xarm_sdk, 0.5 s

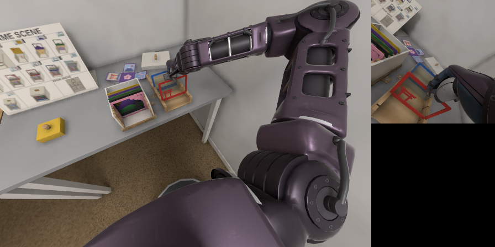R 537 -166 149, 19 1 -98, 98 7 19, 0, tips 13 36 104, 21 44 106, 5 44 105, -8 34 52, -17 33 46. Base. Camera 113 -31 500, 48 -22 -85, -42 -91 0
arm.set_servo_cartesian([537.4, -166.2, 148.6, 168.9, 0.0, 93.8])
arm.set_gripper_position(0)
arm.move_thumb(12.8, 36.3, 103.7)
arm.move_index(20.5, 44.1, 105.8)
arm.move_middle(5.1, 44.2, 105.4)
arm.move_ring(-7.9, 33.8, 51.8)
arm.move_little(-17.2, 33.1, 46.5)
base.move(0.0, 0.0, 0.0)

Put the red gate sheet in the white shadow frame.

arm.set_servo_cartesian([534.6, -141.0, 249.0, 169.1, -0.9, 93.8])
arm.move_thumb(19.0, 73.8, 77.0)
arm.move_index(13.5, 21.2, 92.6)
arm.move_middle(3.3, 23.1, 91.7)
arm.move_ring(-7.9, 33.7, 49.2)
arm.move_little(-17.4, 32.8, 44.0)
base.move(0.0, 0.1, 0.0)
